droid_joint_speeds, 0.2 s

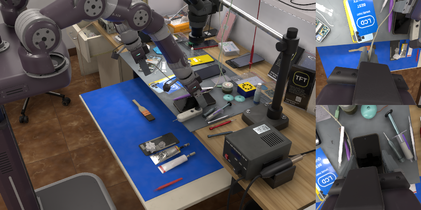R joints -4 70 33 47 -43 6 52, 617 -170 21, 43 -5 -90, -10 -99 0, 78. L joints -23 32 59 68 92 2 -82, 473 7 103, 31 -16 -94, -25 -97 9, 9. Torso joints 797. Camera -45 -1130 854, 36 72 -60, 89 -46 -3

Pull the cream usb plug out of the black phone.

[0.00, 0.04, -0.06, 0.02, -0.01, 0.00, 0.01, 0.27, 0.00, 0.01, -0.02, 0.01, 0.05, 0.00, -0.05, 1.00, -0.001]
